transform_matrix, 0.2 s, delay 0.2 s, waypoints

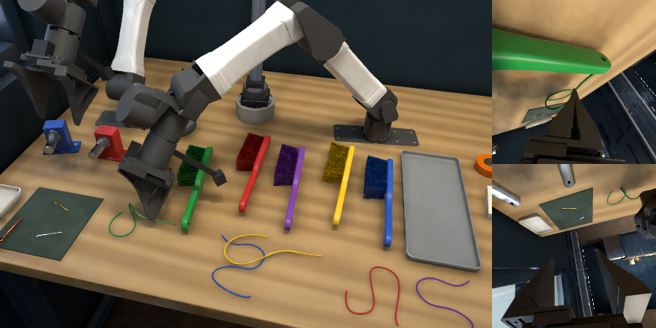R 301 -343 1022, 70 -13 -70, 20 98 1, 75. L 401 -156 879, 52 -39 -75, 85 26 45, 0. Camera 930 80 1474, -76 -9 -65, -11 99 0
right matrix: -0.683 0.197 0.703 0.301 0.144 0.980 -0.135 -0.343 -0.716 0.009 -0.698 1.022; gripper: 0.075
left matrix: -0.019 0.851 0.524 0.401 0.880 0.263 -0.395 -0.156 -0.474 0.454 -0.755 0.879; gripper: 0.000

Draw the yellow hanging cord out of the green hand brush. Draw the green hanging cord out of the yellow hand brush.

right matrix: -0.684 0.193 0.704 0.301 0.140 0.981 -0.132 -0.342 -0.716 0.008 -0.698 1.021
left matrix: -0.019 0.851 0.524 0.401 0.880 0.263 -0.395 -0.155 -0.474 0.454 -0.755 0.877
